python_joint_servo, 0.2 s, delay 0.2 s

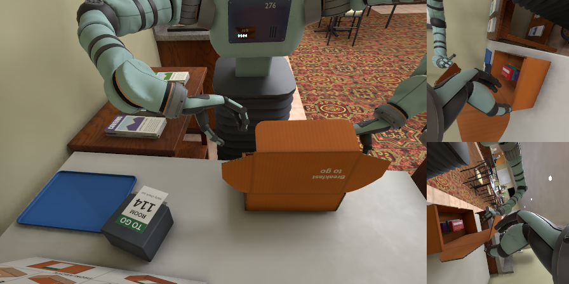R joints 87 57 -83 79 -37 66 46, 537 -82 1034, 24 51 -83, -50 79 34, 40, tips 13 16 104, 17 67 105, 4 69 105. L joints 97 74 -121 107 0 19 29, 486 206 909, 48 -15 -86, 17 98 -7, 41, tips 12 -13 105, 18 -67 105, 3 -65 105. Torso joints 261. Base. Camera 894 -72 1324, -75 -9 -66, -7 100 -6
right.servo_j([1.514, 0.989, -1.445, 1.373, -0.651, 1.160, 0.809])
right.gripper.move(0.040)
right.move_thumb(0.013, 0.016, 0.104)
right.move_index(0.017, 0.067, 0.105)
right.move_middle(0.004, 0.069, 0.105)
left.servo_j([1.691, 1.287, -2.119, 1.860, 0.005, 0.339, 0.502])
left.gripper.move(0.041)
left.move_thumb(0.012, -0.013, 0.105)
left.move_index(0.018, -0.067, 0.105)
left.move_middle(0.003, -0.065, 0.105)
torso.move(0.261)
base.move(0.000, 0.000, 0.000)

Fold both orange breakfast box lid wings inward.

right.servo_j([1.455, 1.015, -1.444, 1.435, -0.692, 1.037, 0.739])
right.gripper.move(0.045)
right.move_thumb(0.012, 0.011, 0.104)
right.move_index(0.017, 0.068, 0.105)
right.move_middle(0.004, 0.067, 0.105)
left.servo_j([1.683, 1.258, -2.070, 1.531, -0.245, 1.017, 0.268])
left.gripper.move(0.044)
left.move_thumb(0.012, -0.011, 0.105)
left.move_index(0.018, -0.068, 0.105)
left.move_middle(0.003, -0.068, 0.105)
torso.move(0.257)
